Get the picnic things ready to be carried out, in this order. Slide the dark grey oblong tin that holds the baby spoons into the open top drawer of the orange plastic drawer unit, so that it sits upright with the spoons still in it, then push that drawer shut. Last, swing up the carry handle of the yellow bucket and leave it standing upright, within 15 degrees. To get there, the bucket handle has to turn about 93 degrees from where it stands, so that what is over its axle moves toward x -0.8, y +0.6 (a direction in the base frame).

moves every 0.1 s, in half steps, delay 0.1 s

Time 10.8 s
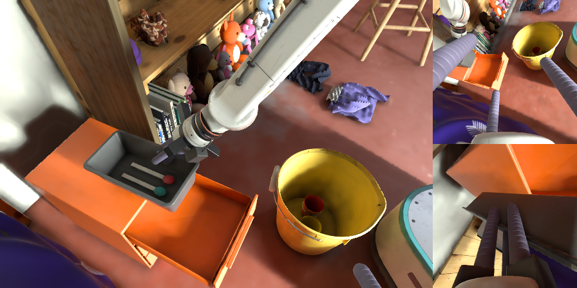C551 R467634341431573503572568489018e572511353 L543597264494544589597523495116e621509179

R595500447491500486500
R595502447490500483500
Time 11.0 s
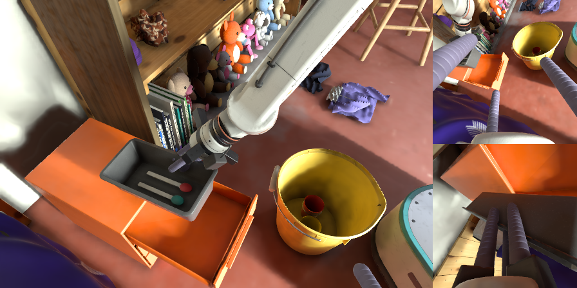C551 R475634337435576501575565488018e574508352 L543597264494544589597523495116e621509179

R592514450490500481500
R578532459489500479500
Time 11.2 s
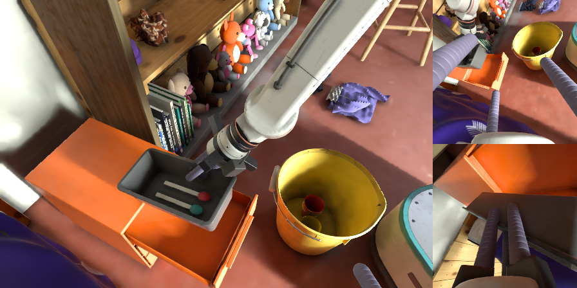C551 R488635330442581498580558485018e578502348 L543597264494544589597523495116e621509179

R556544470488500481500
R531540483491500486500
